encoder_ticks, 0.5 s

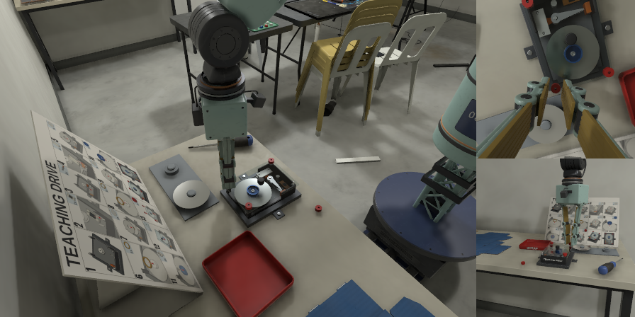R joints 14 57 76 0 48 12, 949 -226 856, 0 0 -100, 43 90 0, 23. Torso joints 130. Base. Camera 1180 197 1360, -39 -62 -68, -84 55 -3
2205,2693,2908,2046,2590,2180,23,130,0,0,2048

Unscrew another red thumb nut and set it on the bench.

2206,2692,2910,2052,2588,2487,8,130,0,0,2048
